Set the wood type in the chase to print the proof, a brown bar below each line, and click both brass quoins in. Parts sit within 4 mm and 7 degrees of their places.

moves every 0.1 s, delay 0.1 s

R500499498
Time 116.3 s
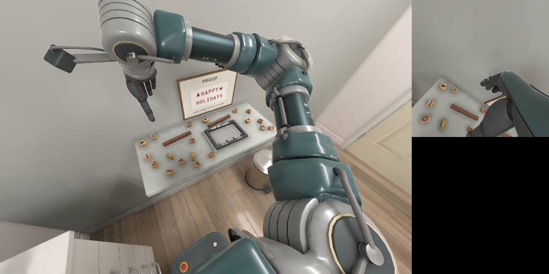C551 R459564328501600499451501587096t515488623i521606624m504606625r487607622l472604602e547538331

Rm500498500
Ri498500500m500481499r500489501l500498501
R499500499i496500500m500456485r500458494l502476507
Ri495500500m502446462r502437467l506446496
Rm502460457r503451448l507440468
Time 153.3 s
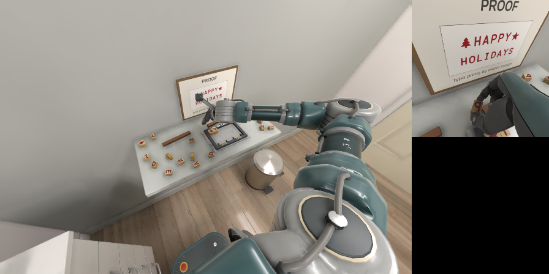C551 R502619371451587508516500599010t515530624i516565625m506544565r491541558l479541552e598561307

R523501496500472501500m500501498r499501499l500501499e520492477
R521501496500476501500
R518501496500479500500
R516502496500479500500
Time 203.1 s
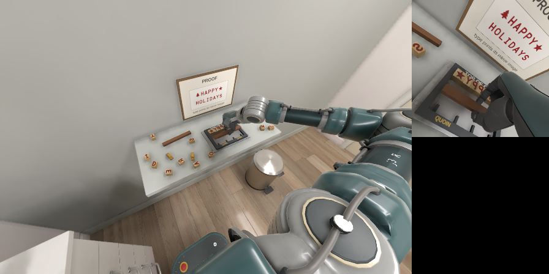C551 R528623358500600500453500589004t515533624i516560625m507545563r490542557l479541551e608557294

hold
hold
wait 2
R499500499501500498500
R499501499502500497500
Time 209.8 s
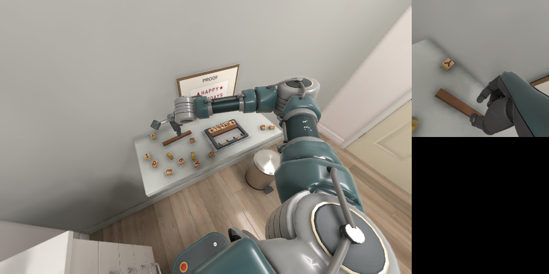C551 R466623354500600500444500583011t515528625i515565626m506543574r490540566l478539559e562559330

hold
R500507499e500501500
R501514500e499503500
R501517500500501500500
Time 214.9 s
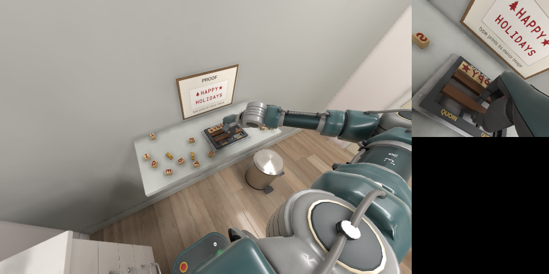C551 R528628356501600500453501588004t515533624i516560625m507545563r490543556l478542551e609557294

hold
hold
R499499499
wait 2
R500500499
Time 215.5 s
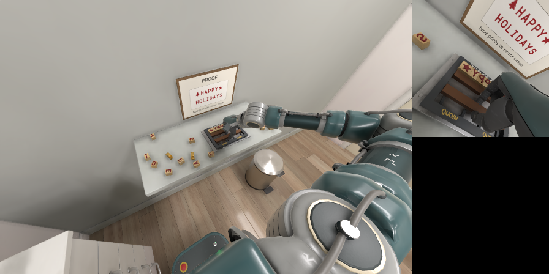C551 R528628356500600499453501588004t515533624i516560625m507545563r490543556l478542551e609557294

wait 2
Rt501508498i501493498
Rt500502500i500498500
Rt500499500i500501500
Rt500499500i500501500
Rt500498500i500502500
Rt500498500i500502500
Rt500497500i499503500
R499499498m500499503r500499502l500499501
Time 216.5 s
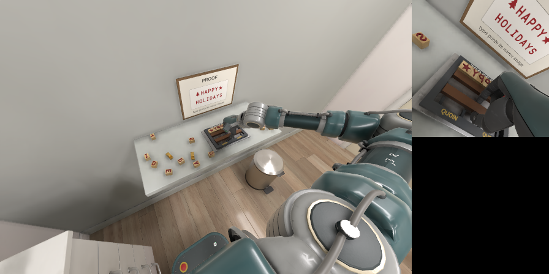C551 R529629356500600499453501589009t515529625i516563626m507545563r490543556l478542551e609557293

Rt500499500m500500504r500498506l501498505
Rm500498506r500499504l500499504
R500499499498500499500m500500507r500497504l501498504
R499498500492500495500r500498504l501498503
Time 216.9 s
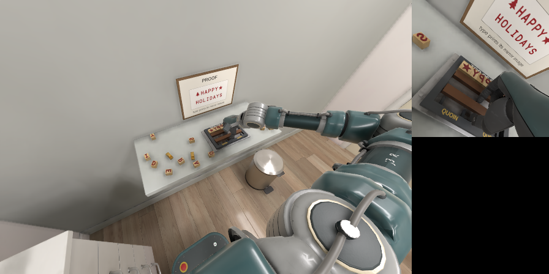C551 R529629356500600499453501588011t515528625i515565626m507543568r490541560l478540555e608557294

R498496501487500493500m499501504l501499503
R497496501485500492500
R498496499486500493500r500500502l500500501
R500497496490500495500m500500501l500500501
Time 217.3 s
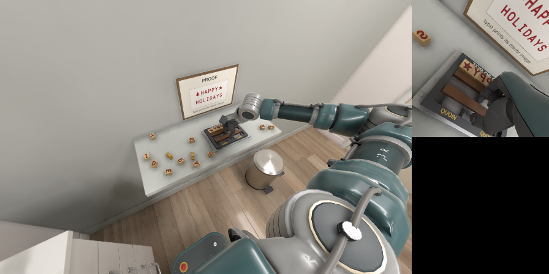C551 R528627356510598481455521587011t515528625i515565626m506544573r490539564l479539558e603558301

R502498494494500497500r500501501
R502498495r500501501l500501501
R501498497501500500500
R500496499503500501500
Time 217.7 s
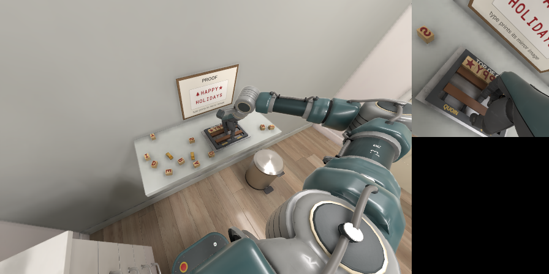C551 R529627355514595474456530585012t515528625i515566626m506544574r490540566l478539559e603557302

R499495499505500502500i500499499
hold
hold
R499499499i500501500
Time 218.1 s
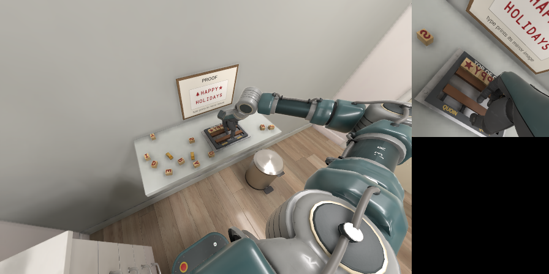C551 R529626355512597478455525586011t515528625i515564625m506544574r490540566l478539560e604557301

hold
R500497499t500497499i500504500
R500493499i500505500
R498488498500498500500t500497500
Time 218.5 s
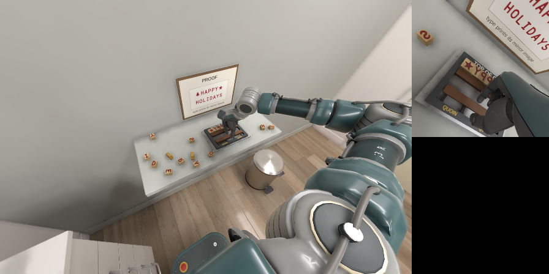C551 R529625355512597478455525586014t515527624i515567625m506544574r490540566l478539560e604557300

R491488497501492501500
R481490496503483502500
R467492494504471503500
R457494492504462504500
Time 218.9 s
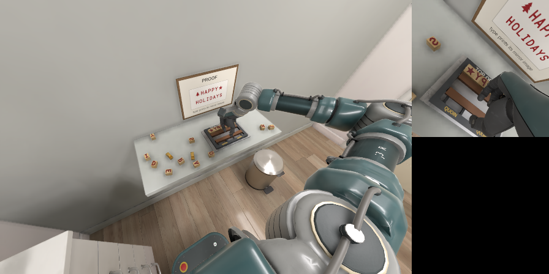C551 R524620354513598483440522577017t515524625i515570625m506544574r490540566l478539560e602557303

R453496492504457506500
R452497492504456507500e479500523
R453499492503456508500e474500525
R454501493501456508500
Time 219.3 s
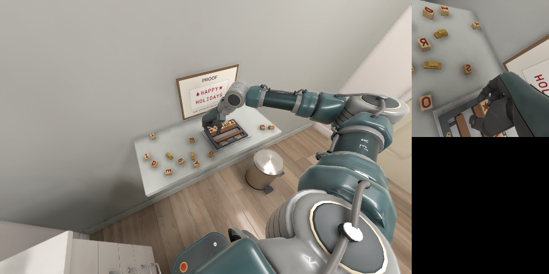C551 R504619352511599497405512528017t515524625i515570625m506544574r490540566l478539560e593557313

R457503493500459507500
R462504494500464507500
R473507495500474505500
R485508497500485503500
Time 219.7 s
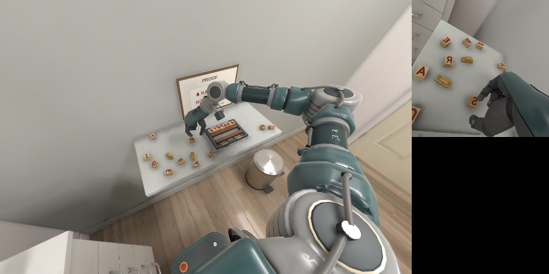C551 R487621349502600500404502473017t515524625i515570625m506544574r490540566l478539560e579561322

R494505498500494501500
hold
R500499498500500500500
hold
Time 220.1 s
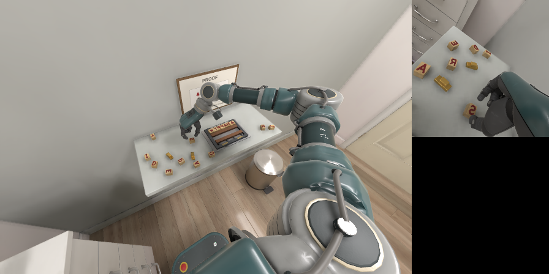C551 R484623349500600500406500465017t515524625i515570625m506544574r490540566l478539560e577562323

R499501499
R499506500
R500511500500499500500
R500512499
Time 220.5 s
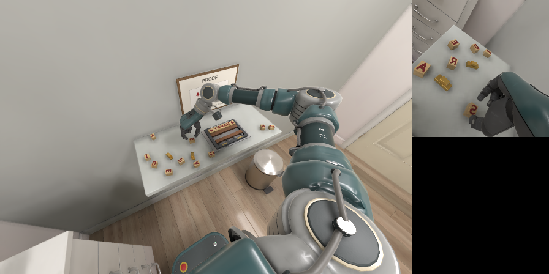C551 R484625349500600500407500464017t515524625i515570625m506544574r490540566l478539560e576563324

R500511498
hold
R500501499
hold
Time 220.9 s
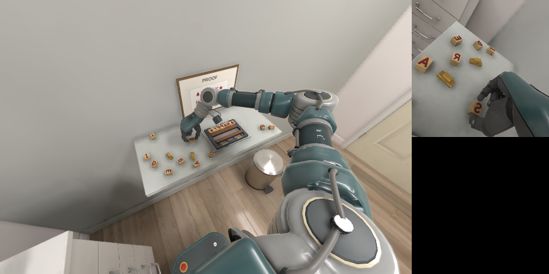C551 R484628349500600500407500464017t515524625i515570625m506544574r490540566l478539560e576564324

hold
R500501499t500505500i500497500
R499502499t500506500i500496500
Rt500506500
Rt500505500i500496500
R500496498t500502499i500498499
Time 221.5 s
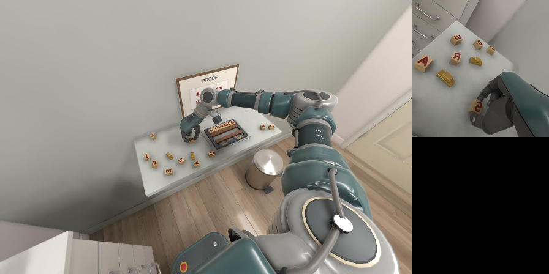C551 R484629349500600500407500464011t515529625i515567625m506544574r490540566l478539560e576565324

R500492498t501506498i501493498m500500498r500500498l501500499
R500487499t501511496i501489497m500500497r500500497l501500497e503493499
R501483499500502500500m500500497r500500497e505491498
R504481499500507500500m500500497r500500497l501500497
